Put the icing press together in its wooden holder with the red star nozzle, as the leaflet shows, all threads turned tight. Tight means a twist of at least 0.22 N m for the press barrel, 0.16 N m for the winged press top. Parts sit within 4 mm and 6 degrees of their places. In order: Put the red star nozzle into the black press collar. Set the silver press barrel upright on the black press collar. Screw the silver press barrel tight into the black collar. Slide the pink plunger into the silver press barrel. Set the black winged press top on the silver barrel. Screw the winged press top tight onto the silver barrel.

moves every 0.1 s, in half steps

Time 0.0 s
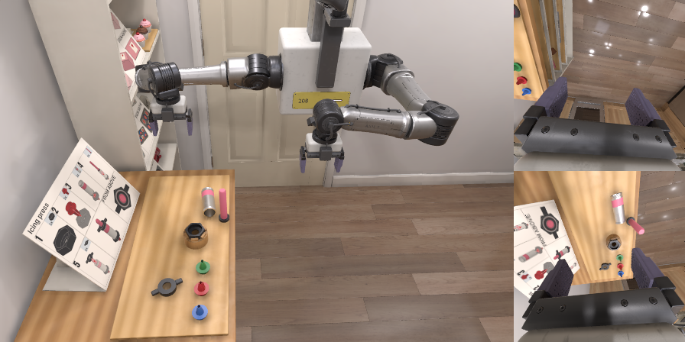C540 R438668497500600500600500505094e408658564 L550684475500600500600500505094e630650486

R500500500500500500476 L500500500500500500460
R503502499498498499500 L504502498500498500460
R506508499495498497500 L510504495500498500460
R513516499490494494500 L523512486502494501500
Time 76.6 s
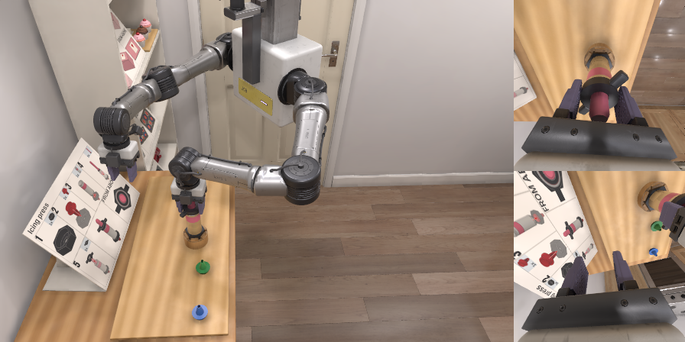C540 R406685462499599490600500491042e421654546 L453716461500600500600500490053e531664439

L500504500500614500500
L500504500500614500500
L500504500499612502500e497496501
L500504500499612502500
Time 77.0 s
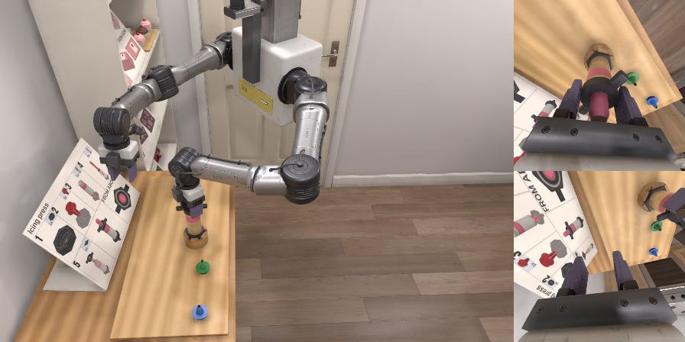C540 R406685463499599490600500491042e421654546 L453716461500600500553500415053e531662439

L500504500500614500500
L500504500500614500500e498492499
L500504500500614500500
L500504500500614500500
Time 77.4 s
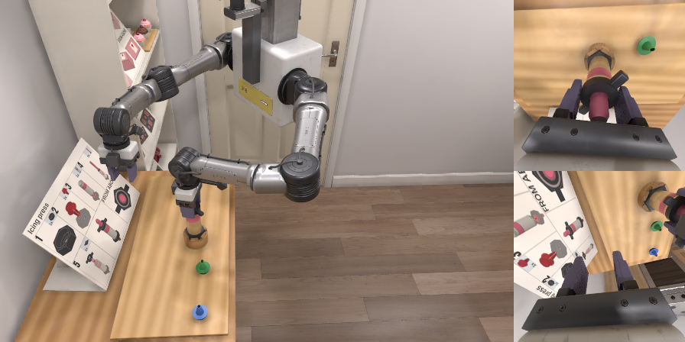C540 R406685463499599490600500491042e421654546 L452716461500600500474500403053e531661439

L500504500499614502500
L500504500499614502500
L500504500500612500500e500494500
L500504500500612500500
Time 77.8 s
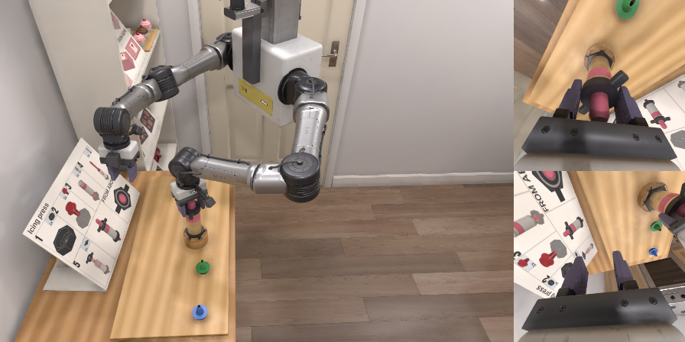C540 R406685463499599490600500491042e421654546 L453716461500600500417500445053e531661439

L500504500499614502500
L500504500499614502500
L500504500499614502500e500496500
L500504500500612500500
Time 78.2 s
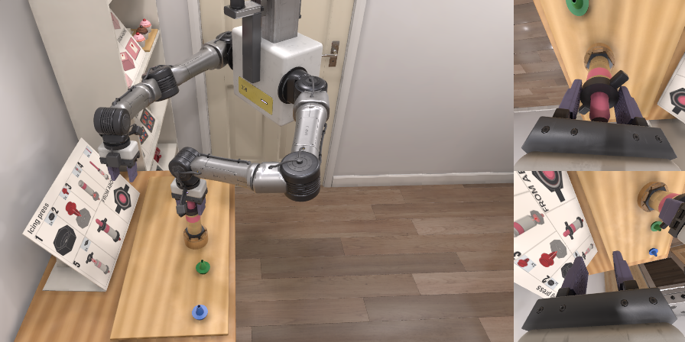C540 R406685463499599490600500491042e421654546 L453716461500600500406500534053e531660439

L500504500500612500500
L500504500500614500500e501492498
L500504500500614500500
L500504500500610500500
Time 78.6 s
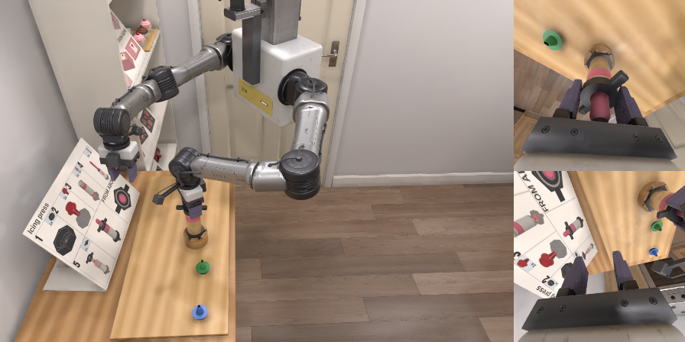C540 R406686462499599490600500491042e421655546 L453716461500600500460500592053e530659439

L500504500500600500500
L500504500502586501500
L500504500502552501500
L500504500500520500500
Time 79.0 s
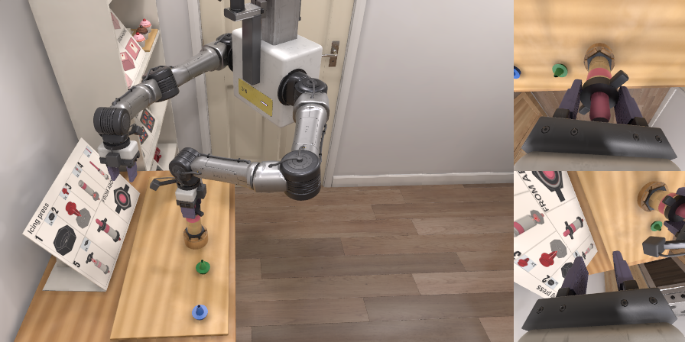C540 R406685462499599490600500491042e421654546 L453717461500600500518500598053e531659439

hold
hold
L500504500500498500510
hold
hold
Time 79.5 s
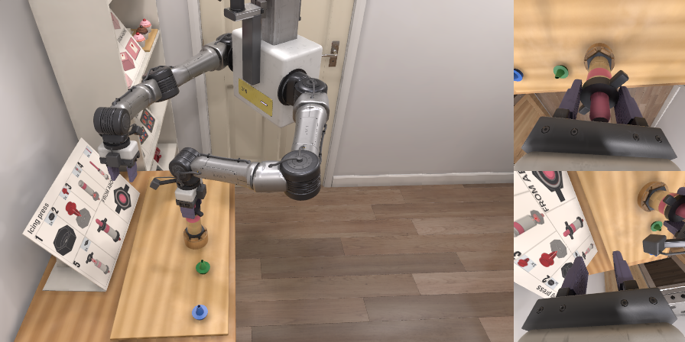C540 R406685463499599490600500491042e421654546 L453717461500600500520500598055e531659439

hold
hold
L500498500
hold
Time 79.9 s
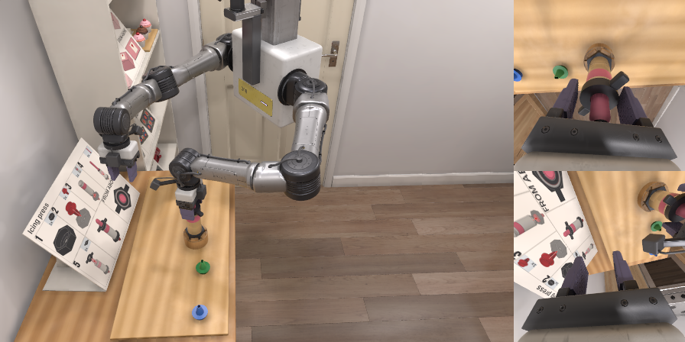C540 R406685463499599490600500491042e421654546 L453717461500600500520500598063e531659439

hold
L500498500500498500500
L500484500500484500500e500488500
L500470500500468500500e503482499
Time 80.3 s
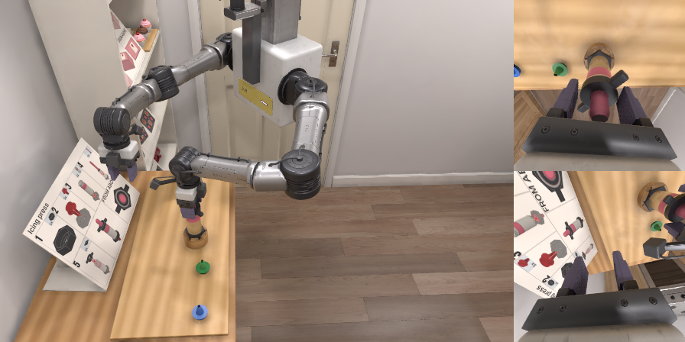C540 R406685463499599490600500491042e421654546 L453715461500600500512500599063e531658439

L498476499500446500500e500488500
Re501502498 L498494499500428500500e500496500
L499500502500412500500
L500500500500400500500
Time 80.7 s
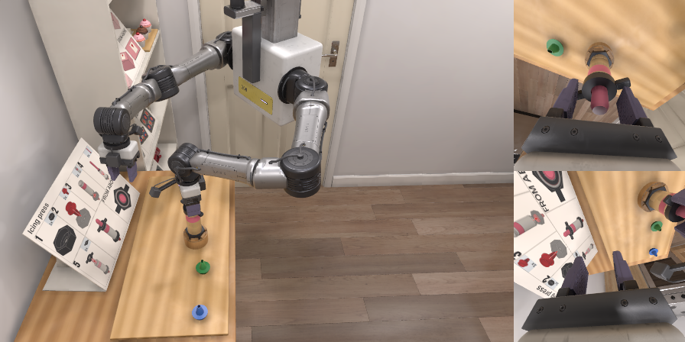C540 R406685463499599490600500491042e421654546 L453713461500600500458500591063e531657439

L500500500500394500500
L500500500500394500500e497500501
L500500500500394500500
L500500500500394500500
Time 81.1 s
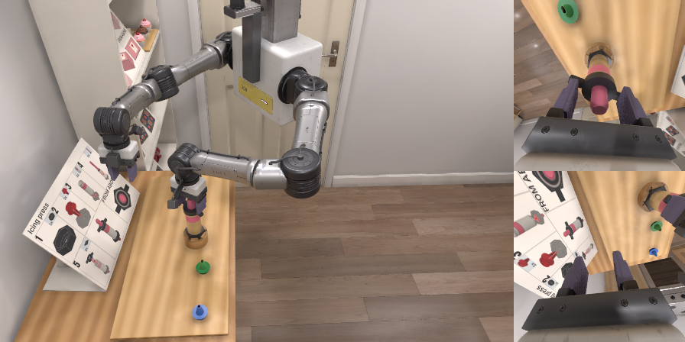C540 R406685463499599490600500491042e421654546 L453713461500600500407500535063e531657439

L500500500500392500500e497500501
L500500500500392500500
L500500500500392500500
L500500500500394500500
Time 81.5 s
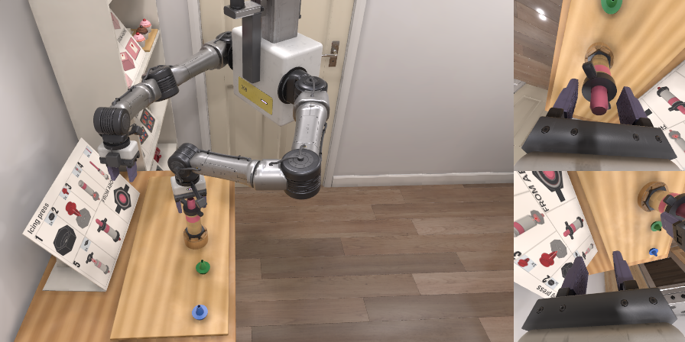C540 R406685463499599490600500491042e421654546 L453713461500600500409500459063e531658439

L500500500500394500500e497498501
L500500500500394500500
L500500500500392500500
L500500500500392500500
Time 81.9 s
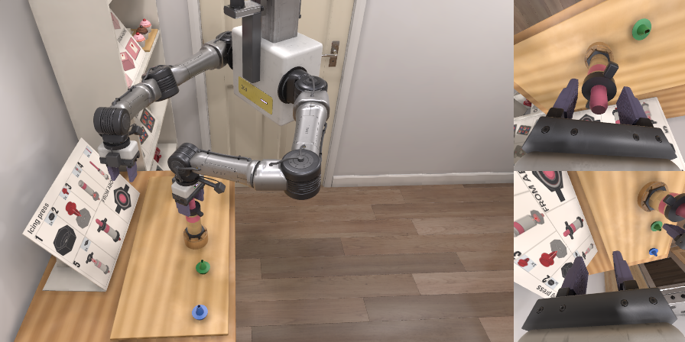C540 R406685463499599490600500491042e421654546 L453713461500600500464500407063e531658439

L500500500500394500500e497500501
L500500500500394500500
L500500500500392500500
L500502500500392500500e497502501
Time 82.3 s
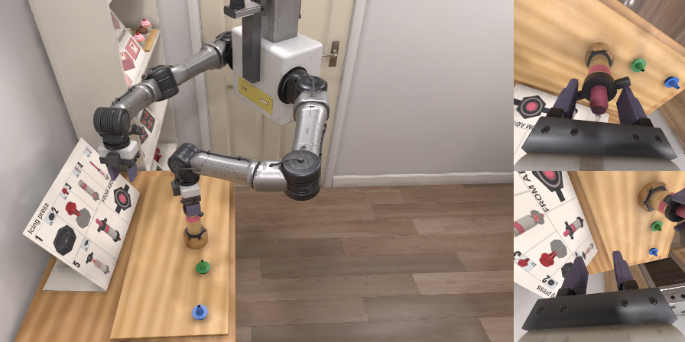C540 R406685463499599490600500491042e421654546 L453713461500600500540500408063e531659439

L500500500500394500500
L500498500500394500500
L500500500500392500500
L500500500500392500500e500502500
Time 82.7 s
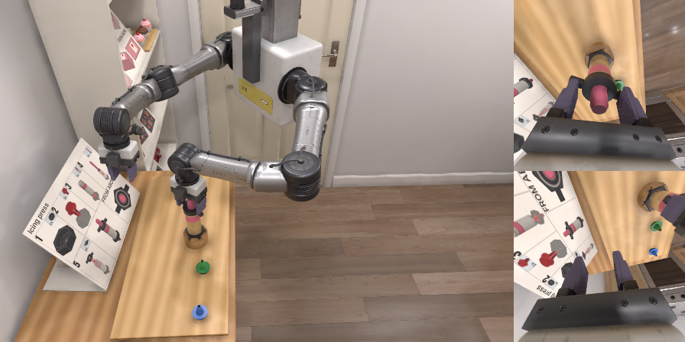C540 R406685463499599490600500491042e421654546 L453713461500600500593500463063e531660439

L500500500500394500500
L500500500500394500500
L500500500500392500500e497500501
L500500500500394500500
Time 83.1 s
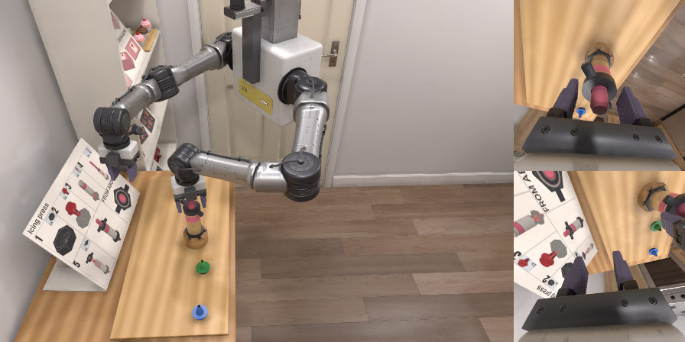C540 R406685463499599490600500491042e421654546 L453713461500600500595500530063e531660439

L500500500500406500500
L500504500500418500500
L500516500500436500500
L500528500500454500500e500506500
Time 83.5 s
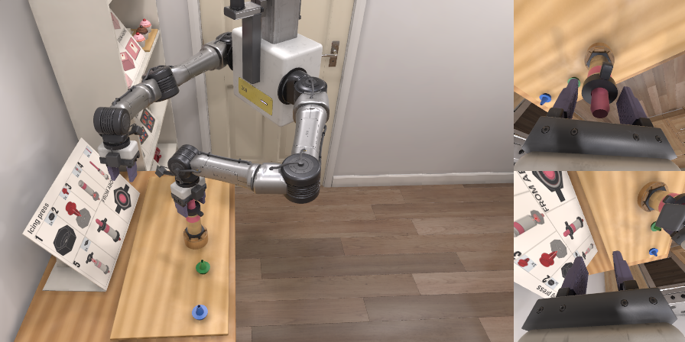C540 R406685463499599490600500491042e421654546 L453715461500600500558500581063e531662439

L500524500500476500500e500504500
L500508500
hold
hold
L500500500500502500486
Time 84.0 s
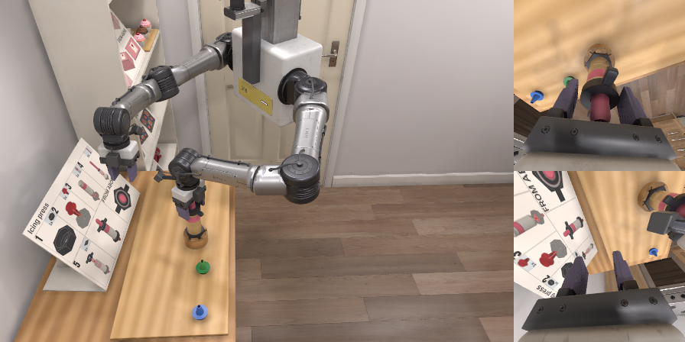C540 R406685463499599490600500491042e421654546 L453717461500600500553500585063e531663439

hold
hold
hold
hold
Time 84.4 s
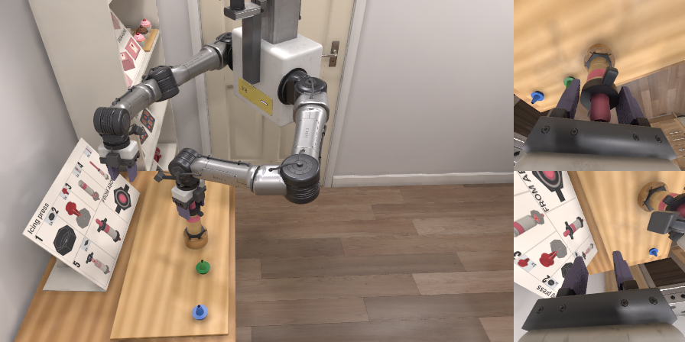C540 R406685463499599490600500491042e421654546 L453717461500600500553500585054e531663439

hold
L500500500500504500500
L500500500500532500500
L500500500500566500500
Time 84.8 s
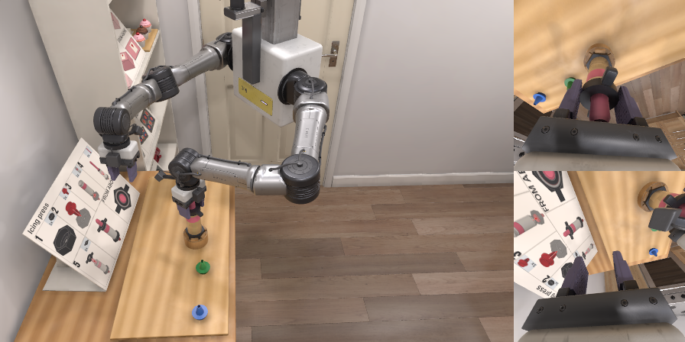C540 R406685463499599490600500491042e421654546 L453717461500600500561500580053e531663439

L500500500500592500500
L500500500500606500500e500494500
L500500500500612500500
L500500500500612500500
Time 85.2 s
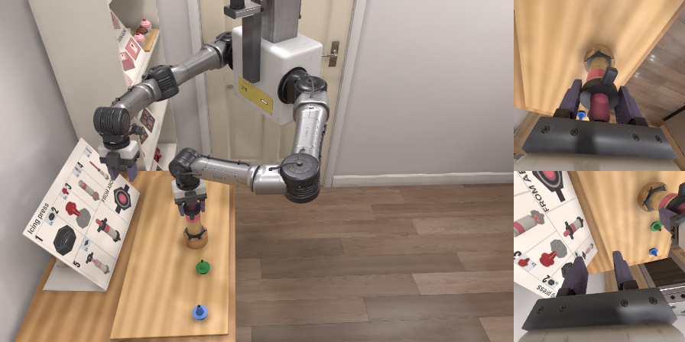C540 R406685463499599490600500491042e421654546 L453717461500600500598500519053e531662439

L500500500500612500500e501492498
L500500500500612500500
L500500500500612500500
L500500500500612500500
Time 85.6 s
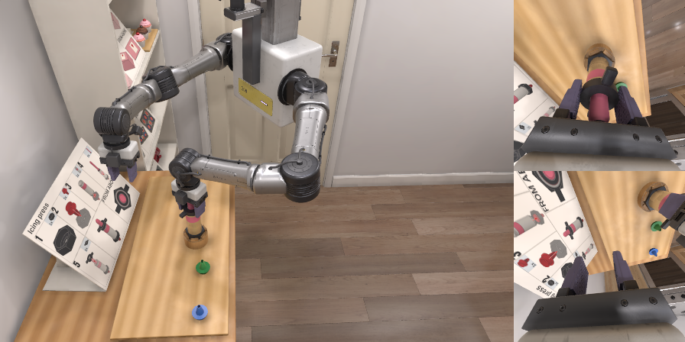C540 R406685463499599490600500491042e421654546 L453717461500600500581500441053e531661439

L500500500500612500500e500494500
L500500500500612500500
L498500499500612500500
L498500499500612500500e497496501
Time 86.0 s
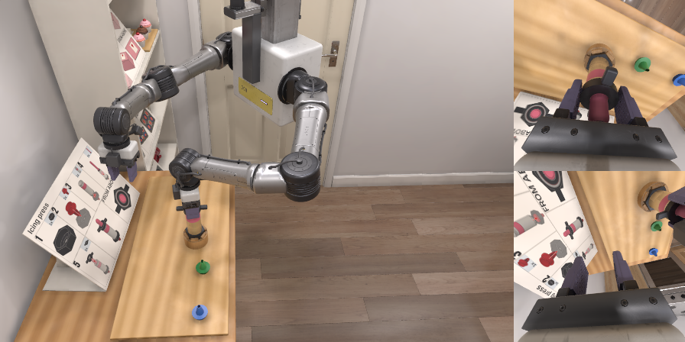C540 R406685463499599490600500491042e421654546 L453717461500600500513500401053e531661439

L500500500500612500500
L500500500500614500500
L500500500500612500500e498492499
L500500500500612500500
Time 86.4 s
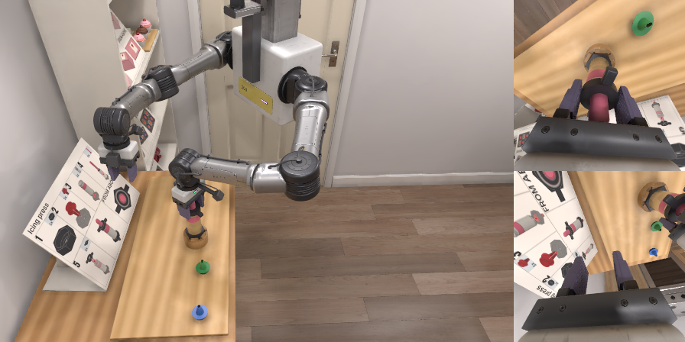C540 R406685463499599490600500491042e421654546 L453717461500600500436500423053e530659439

L500500500500612500500
L500500500500612500500
L500500500500612500500e500496500
L500500500500612500500
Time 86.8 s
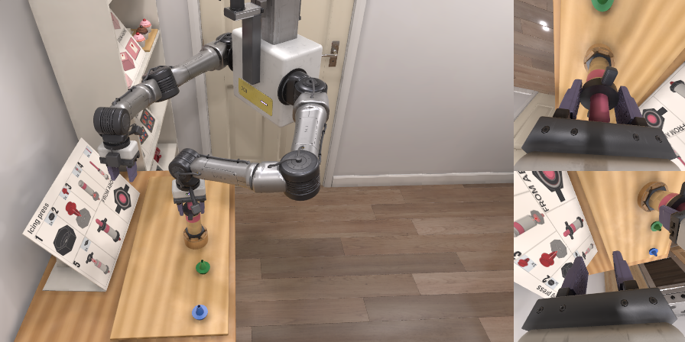C540 R406685463499599490600500491042e421654546 L453717461500600500400500494053e530659439

L500500500500612500500e500494500
L500500500500612500500
L500500500500614500500
L500500500500612500500e500496500
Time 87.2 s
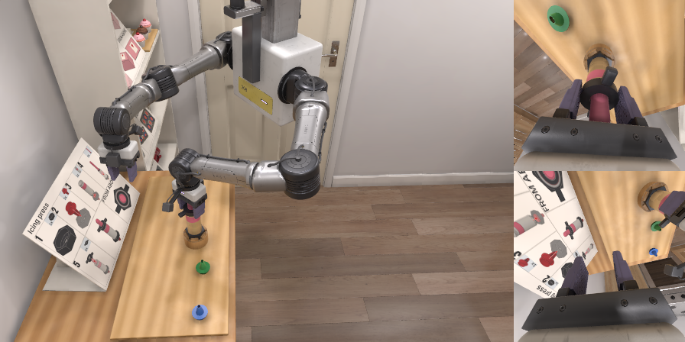C540 R406685463499599490600500491042e421654546 L453718461500600500421500561053e530659439

L500500500500612500500
L500500500500610500500
L500500500500600500500e498494499
L500500500500584500500
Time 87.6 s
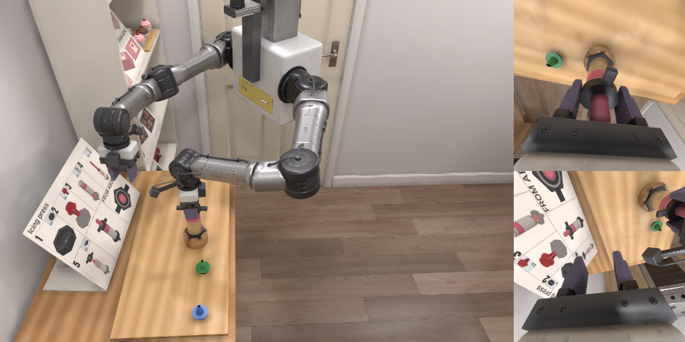C540 R406685463499599490600500491042e421654546 L453718461500600500497500600053e530657439

L500500500500552500500
hold
hold
hold
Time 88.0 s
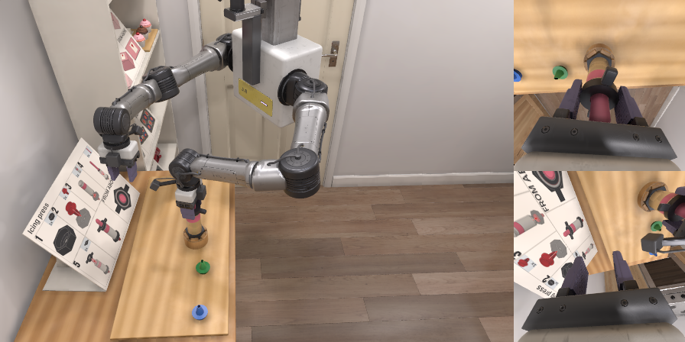C540 R406685463499599490600500491042e421654546 L453718461500600500520500598053e530657439

L500500500500500500510
hold
hold
hold
hold
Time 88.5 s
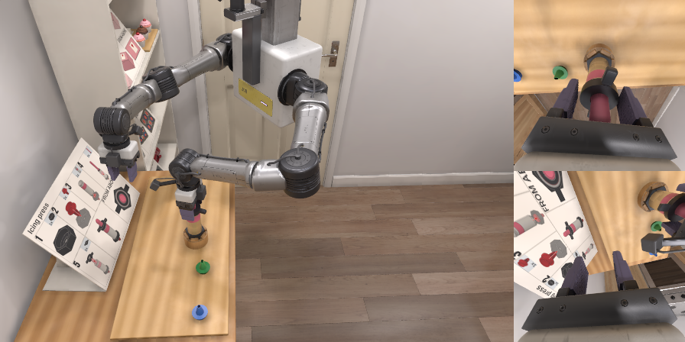C540 R406685463499599490600500491042e421654546 L453718461500600500520500598063e530657439

hold
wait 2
L500492500500492500500
L500476500500476500500
L500472500500456500500
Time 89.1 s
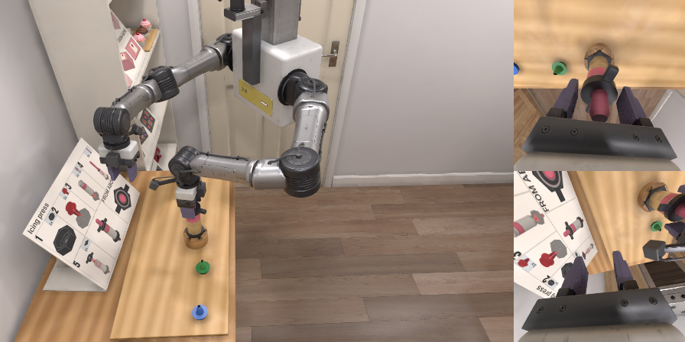C540 R406685463499599490600500491042e421654546 L453715461500600500508500600063e530657439

L498484499500434500500
L500496500500414500500
L500500500500400500500e501500498
L500500500500390500500
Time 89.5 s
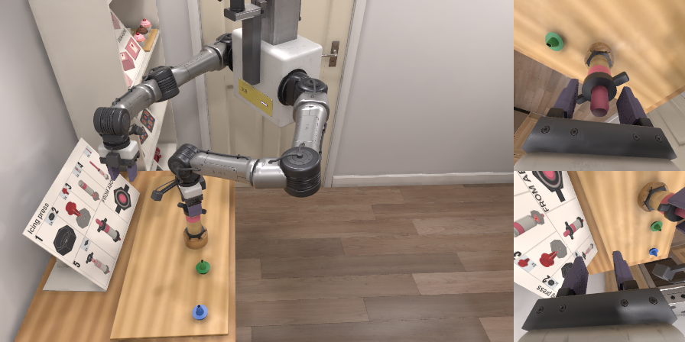C540 R406685463499599490600500491042e421654546 L453713461500600500446500584063e530656439

L500500500500388500500e501498498
L500500500500386500500
L500500500500386500500
L500500500500386500500e501498498
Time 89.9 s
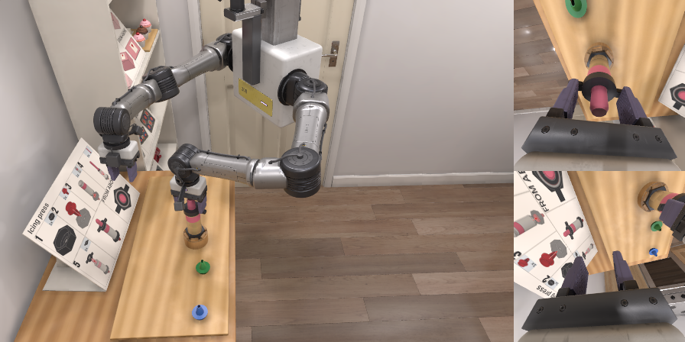C540 R406685463499599490600500491042e421654546 L453713461500600500404500528063e530657439

L500500500500386500500
L500500500500388500500
L500500500500388500500e501498498
L500500500500386500500
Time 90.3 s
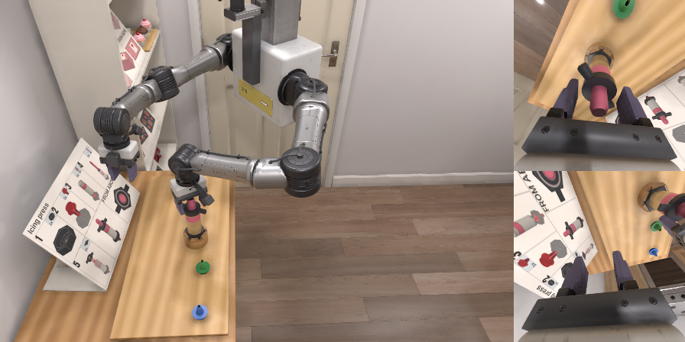C540 R406685463499599490600500491042e421654546 L453713461500600500420500440063e531656439

L500500500500386500500
L500502500500386500500
L500500500500388500500e498498499
L500500500500388500500
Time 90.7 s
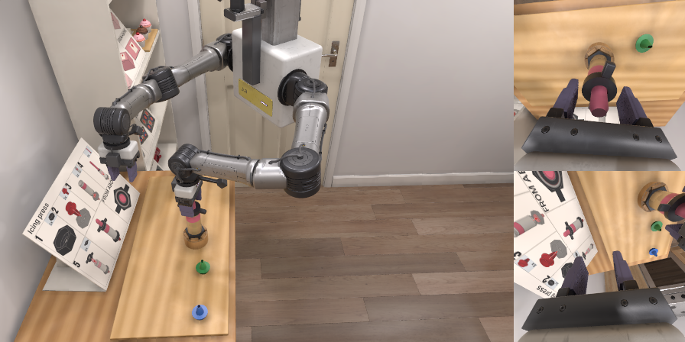C540 R406685463499599490600500491042e421655546 L453714461500600500480500402063e531657439

L500498500500386500500
L500500500500386500500
L500502500500388500500e500502500
L500500500500388500500
